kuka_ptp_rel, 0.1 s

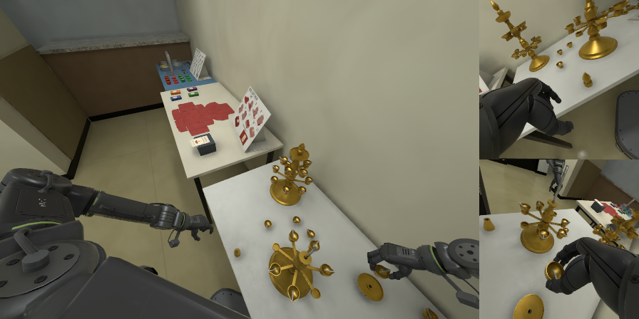R joints 65 81 -98 100 119 -51 -68, 357 -352 929, -22 -2 -97, 32 94 -9, 30, tips 13 16 105, 20 58 106, 5 58 105, -9 36 47, -18 35 43. L joints 55 72 -116 112 26 -6 43, 305 235 828, -15 -16 -98, -73 68 0, 25, tips 13 -13 105, 13 -66 105, 5 -37 62, -9 -34 55, -18 -33 49. Torso joints 841. Base. Camera 129 25 1512, 66 22 -72, 32 -95 0

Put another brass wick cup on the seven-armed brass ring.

R: PTP_REL {A1 0.39, A2 -0.13, A3 0.11, A4 1.82, A5 -2.70, A6 2.42, A7 6.48}
R: GRIP(15.4)
L: GRIP(25.5)
